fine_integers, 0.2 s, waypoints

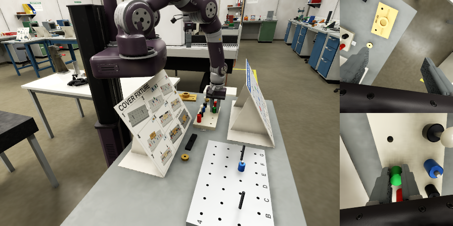R 397 25 42, 0 0 -100, -94 34 0, 21. L 277 333 333, -1 0 -100, -1 100 0, 94. Base. Camera 174 -839 521, -2 87 -49, 100 0 -4
39720,2503,4226,18050,-25638,2,2070,27745,33275,33342,122,-31299,30,9400,0,0,0

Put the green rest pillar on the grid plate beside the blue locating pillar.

39606,2140,7638,18046,-25627,-2,26,27714,33259,33359,122,-31303,25,9400,-4,-1,1
